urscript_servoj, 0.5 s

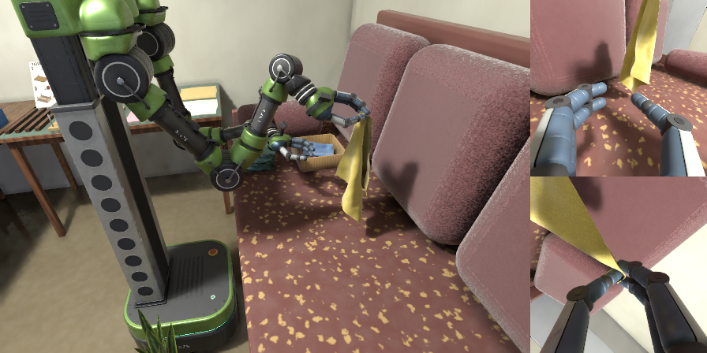R joints -3 28 125 -38 -111 -43, 669 -284 1117, 94 -16 -30, 33 67 67, 0, tips 0 -4 146, 12 6 148, -12 3 147. L joints -16 2 102 77 -71 23, 573 -91 901, 72 -68 -15, -69 -72 0, 34, tips 0 26 145, 12 -25 147, -12 -25 146. Torso joints 519. Base. Camera 322 -1043 1454, 9 83 -55, 99 -14 -5
servoj([-0.0474, 0.4848, 2.1772, -0.6618, -1.9403, -0.7460]) # right
rq_move(255) # right
set_thumb([0.000, -0.004, 0.146]) # right
set_index([0.012, 0.006, 0.148]) # right
set_middle([-0.012, 0.003, 0.147]) # right
servoj([-0.2775, 0.0415, 1.7796, 1.3518, -1.2325, 0.4031]) # left
rq_move(186) # left
set_thumb([0.000, 0.026, 0.145]) # left
set_index([0.012, -0.025, 0.147]) # left
set_middle([-0.012, -0.025, 0.146]) # left
set_torso([0.519])
set_base([0.000, 0.000, 0.0000])

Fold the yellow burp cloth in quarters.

servoj([-0.0991, 0.5018, 2.1122, -0.8242, -1.9569, -0.6231]) # right
set_thumb([0.000, 0.010, 0.139]) # right
set_index([0.012, -0.008, 0.142]) # right
set_middle([-0.012, -0.008, 0.142]) # right
servoj([-0.3676, 0.0556, 1.7230, 1.3575, -1.0698, 0.3548]) # left
set_base([0.000, 0.000, 0.0001])
